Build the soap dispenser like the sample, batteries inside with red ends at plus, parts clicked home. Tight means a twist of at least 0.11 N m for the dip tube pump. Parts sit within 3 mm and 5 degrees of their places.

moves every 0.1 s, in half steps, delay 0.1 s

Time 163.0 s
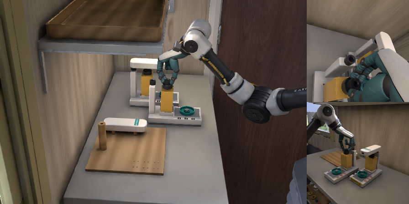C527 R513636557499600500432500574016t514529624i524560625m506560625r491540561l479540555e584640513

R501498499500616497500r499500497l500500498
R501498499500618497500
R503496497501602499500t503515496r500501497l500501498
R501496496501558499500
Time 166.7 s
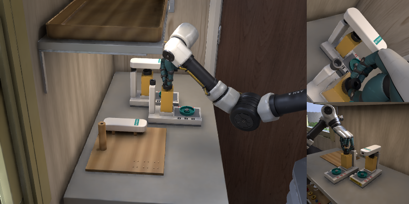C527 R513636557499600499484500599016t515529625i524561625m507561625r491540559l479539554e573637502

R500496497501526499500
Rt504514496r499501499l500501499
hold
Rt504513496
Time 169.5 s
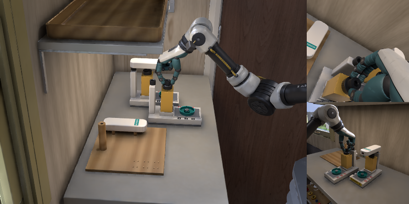C527 R513636557500600500406500533016t515530624i524561625m506561625r490540564l479539557e593637522

R500496497500612500500l501501498
R501496499501616499500t502513497r500500497l501501498
R501496499500618497500r500500497l500500498
R500496497500614497500
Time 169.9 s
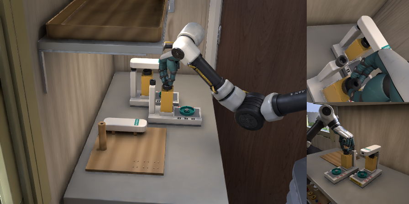C527 R513636557499600500460500592016t515529624i523561625m506560625r490540561l479540555e577639506

R500496497501578499500r500501497l500500498
R501494496501534499500
R503494497
R501496499r499501499l500501499
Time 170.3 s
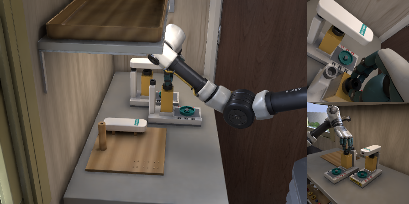C527 R513636557500600500515500599016t514530624i523561625m505561625r491541557l479540552e567632498

hold
R500496497500496500500t502507498i500497499m500497499r500501500
R501496499500490500500t500501500i500499500m500499500r501500500l500499501
R501496499500468500500t500498500i500502500m500502500
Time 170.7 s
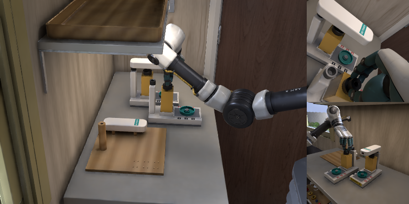C527 R513636557500600500513500599017t514529624i524561625m505561625r490542557l478541551e567632499

R501496499500426500500t500496500i500504500m500504500r500499500
R501496499500394500500i500504500m500504500
R503496497500384500500
R503496497500386500500i500502500m500502500r500500502l501500501
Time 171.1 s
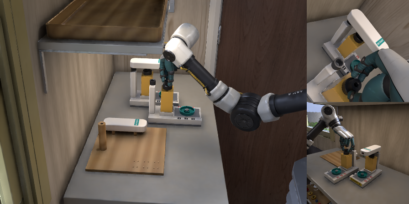C527 R513637557500600500459500591025t514525624i524565625m505565625r491541557l478540552e575638504

R501496496500386500500t501501500i500502500l501499504
R500494494500386500500m501502500r500499506l500499503
R501494496499388501500r499499504
R501496496499388501500l500500502
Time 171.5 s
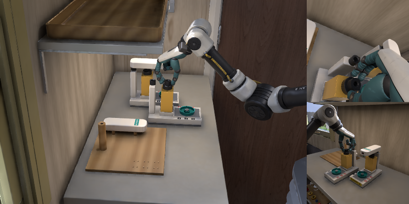C527 R513637557501600501403501523026t515526624i524567625m506567625r490540562l478539555e593635523

R503496497499390501500r500500502
R503494497497394500500r500500502
R503494497497412500500t500506500i500495500m500495500r500500503l501500503
R500494494499446501500
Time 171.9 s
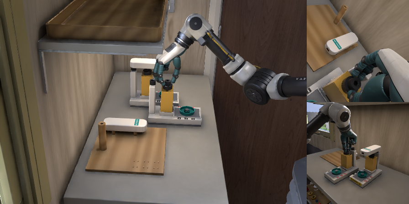C527 R513636557501600500409501458026t515526624i524567625m506567625r490540564l478539557e590627527

R501496496500484503500i500495500m500495500l500500502
R503496497501516501500t500500499i500495500m500495500
R504498499500546500500i500495500m500495500
R501498499500576500500t500505499i500498499m500499499
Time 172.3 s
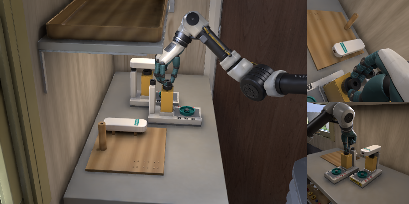C527 R513636557500600500412500452019t515527625i524561626m507561626r490540566l478539560e587623526

R501498499500598500500t501511498i499498498m500498498r500501499l501500499
R503498500500608500500t502516496i499496498m499496497r500500497l501500497
R501496499500612500500t503515496i499494498m499494497
R500496497500612500500r500500497l501500497
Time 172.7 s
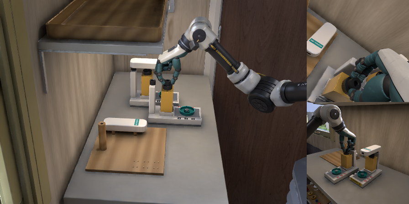C527 R513636557500600500405500530016t515530624i524561625m506561625r490540563l479539557e593636523

R500496497500612500500i498493498m500494498r500500497l501500498
R501496499501612499500l500500498
R501496499501616499500t502514496m500495498r500500497l500500498
R501496499501618499500
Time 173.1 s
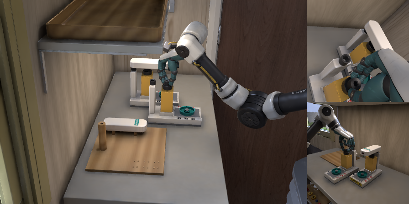C527 R513637557499600499447500585016t515530624i524561625m506561625r490540561l479539555e583640511

R501496499501618499500i499494498r500501497l500501498
R500496497503586497500
R501496496503540497500
Rr500501499l500501498
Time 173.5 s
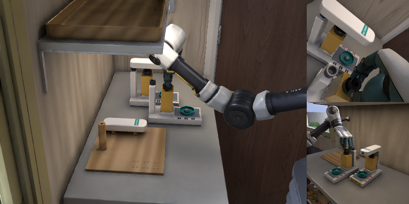C527 R513637557500600501513499599016t514530624i524560625m506561625r490540558l479540553e568633499

R501496499499500499500
hold
Rr499501499l500501499
R501496499500498500500t502509498i499496499m500497499
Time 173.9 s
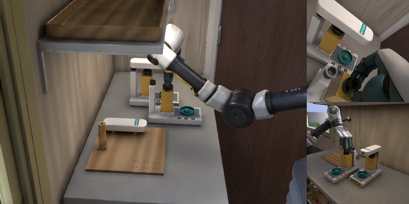C527 R513637557500600500515500599016t514530624i524560625m506561625r490541557l478541551e567632498

R501496499500494500500t500502500i500499500m500499500r500500501l500500501
R501496499500484500500t500498500i500502500m500502500r501499501l500499501
R501496499500464500500t500497500i500504500m500504500
R503498497500446500500t500494500i500508500m500507500r500500501
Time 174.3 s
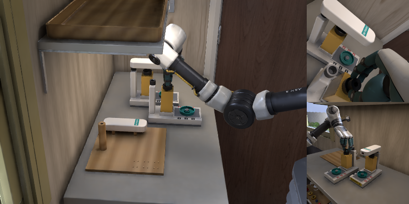C527 R513637557500600500501500600021t514527625i524562625m506563625r491541557l478541552e569634500

R503500497500436500500t501489499i500512500m500512500r499500503l500500501
R503504497500434500500t501492499r499499504l501498505
R501506496500434500500t501496500l501499504
R501510496499442501500r500500502
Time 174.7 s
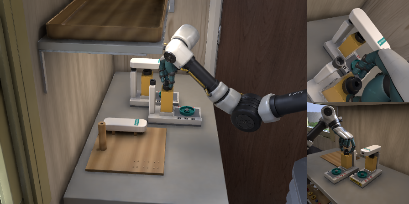C527 R513638557501600500456500590041t515518624i524574625m506575625r490540561l478539555e578640506

R500508497500462503500r500500502l500500502
R501504499500482503500t500507500i500496500m500496500r500500504l500499504
R501500496500494500500t500506500r500500504
Rt500505500i500496500m500496500
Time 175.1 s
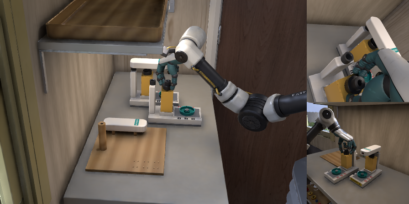C527 R513640557500600500440500580035t515522625i524571625m506572625r490540565l478539559e583642510

Rt500499500i500496500m500496500
Ri500496500m500496500
Ri500496500m500496500
R501496499t501506499i500498500m500499500
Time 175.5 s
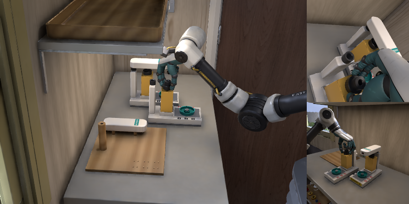C527 R513640557500600500440500580032t515521625i524568625m506569625r490540566l478539560e583642510

Rt501516497i499495499m500495498r500500497l501501498
R503496497t502523494i499491497m500492496
Rt501519495i499492497m500493497r500500497l501501497
Rt501515497i499493498m500494498r500500497
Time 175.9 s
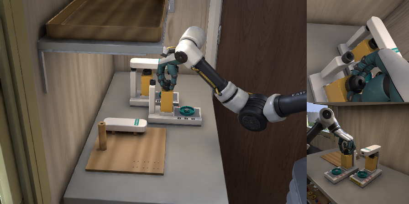C527 R513640557500600500440500580028t515524624i524567625m506568624r490540563l479540557e583642510

Rl501500498
Rr500500497l500500498
Rl500500498
Rr500501497l500500498
hold
R501496499500508500500t500515496r500501497l500501498
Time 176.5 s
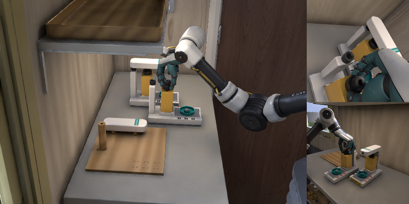C527 R513640557500600500440500580029t515524624i524567625m506568625r490541559l479540554e583642510

R501496499501520501500
R501496499501530501500r500501498l500501498
R501496499500532500500
R501496499500530500500t502518495i499493498m500493497r500501499l500501499
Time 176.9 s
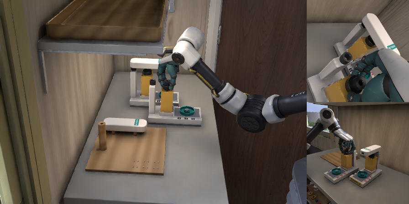C527 R513640557500600500453500588029t514524624i524567625m506568625r490542556l478541552e579641506

R503494500500530500500t503520495i499492498m500492497r499501499
R504494499500530500500
R503494497501532499500t503521494i498491498m499491497
R501494499501532499500t503522494
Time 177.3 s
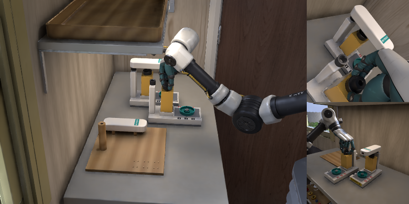C527 R513640557500600500470500596028t514524624i524566625m507568624r490543556l478542551e576640504

R503494500500530500500
R504494499501530501500t505522494
R504494499501532501500
R504494499500526500500
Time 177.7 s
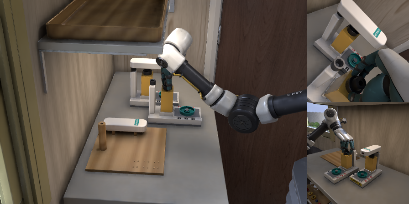C527 R512640557500600500495500600028t512524624i523566625m506568625r489543556l478542551e571637500

R504494499500518500500
R504494499500512500500
R504494499500510500500
R504494499500512500500t507522494
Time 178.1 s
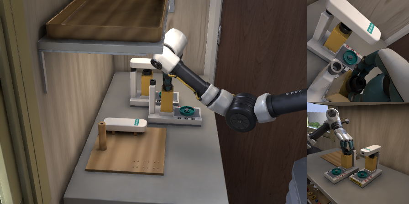C527 R512640557500600500506500600028t512524624i524566625m506568625r489543556l478542551e570636499

R504494499500512500500
R504494499500512500500
R504494499500510500500
R504494499500510500500t508522494
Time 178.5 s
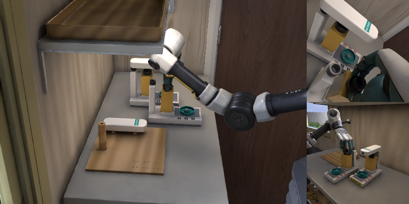C527 R513640557500600500514500599028t512524624i524566625m506568625r489543556l478542551e568634498

R504494499500512500500
R503494497500512500500
R503494497500512500500
R504494499500512500500t509522494i498491497
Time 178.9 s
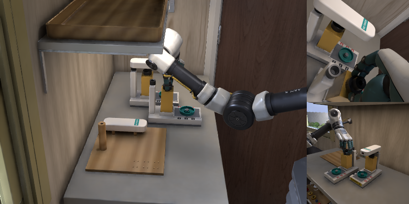C527 R513640557500600500521500598028t512524624i524566625m506568625r489543556l478542551e567633498

R503496497500498500500
hold
Rt511522494m500490497
hold
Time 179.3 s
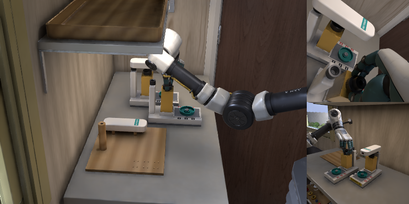C527 R513640557500600500521500598028t512524624i524566625m506568625r489543556l478542551e568633498

hold
R501494499500496500500t508518495i498493498m499492497
R503494497500490500500t503507499i499497499m500497499
R503488497500490500500t500499500i500501500m500501500
R503478497501490501500t500497500i500503500m501503500
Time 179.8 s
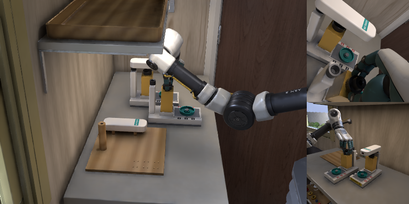C527 R513640557500600500517500599028t513524624i524567625m506568625r489543556l478542551e568634498

R506460494506480506500t500496500i500504500m500505500
R507452490513472513500t501486500i500516500m500515500r500499502l500499501
R493460479524478521500t502485500i500517500m500515500r500498506l501498505
R471472469532490528500t502489500m500511500r500499504l501499504
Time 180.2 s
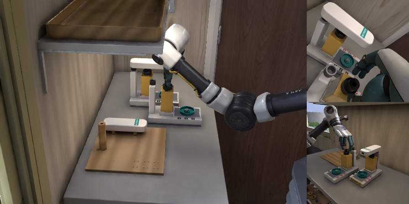C527 R513633556493600507502493600049t513514624i524578625m506579625r490542557l478541552e571638498

R440484461523498522500r500499507l501499506
R416492458513504513500t501499500
R406498453504506507500r500499505l501499503
R413510449500506506500
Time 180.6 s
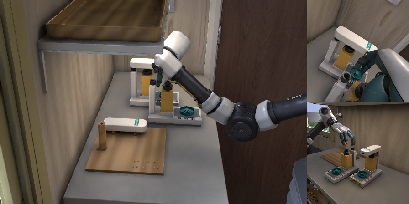C527 R501630550481596520502480598064t515507624i524586625m506586625r490540564l479540558e567638489

R427530446497504509500l500500501
R438550443497502511500l500500501
R445566447499500513500
R447572451502498513500
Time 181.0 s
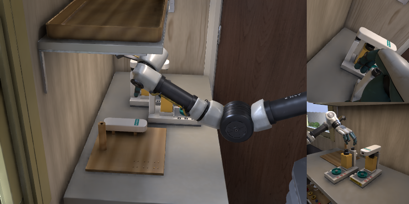C527 R484637540477595520506481598064t515507624i524586625m506586625r490540566l479539559e561633479

R451574458503498511500
R457566464503500511500
R470548474503500508500
R483530483
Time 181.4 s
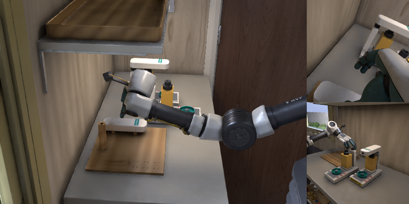C527 R472654530468592521507480598064t515507624i524586625m506586625r490540566l479539560e561635472

R494512492
R500502497
hold
hold
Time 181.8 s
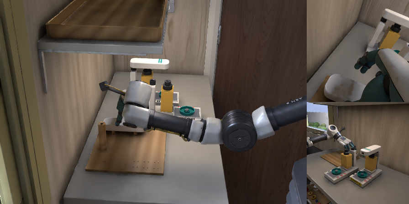C527 R471657529467592522507480598064t515507624i524586625m506586625r490540566l479539560e561635472

hold
R503506497
R503520497
R503530497
R501532499t500505500i500494500m500495500
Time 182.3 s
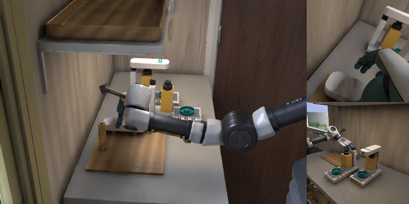C527 R471661529467592522507480598064t515507624i524586625m506586625r490540566l479539560e561636472

R501526499
R504518499t500505500i500494500m500495500
Rt500504500i500495500m500495500
R503500497t500504500i500495500m500495500
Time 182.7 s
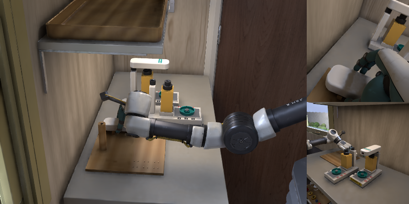C527 R471666529467592522507480598054t515512624i524580625m506581625r490540566l479539560e562637472

Rt500499500i500500501m500495500
Ri500501500m500499500
Rt501516498i499492499m500494499r500500499l500500499
Rt502533493i498484497m500487496r500500497l500500497
Rt503544487i498479496m499481494l501500497
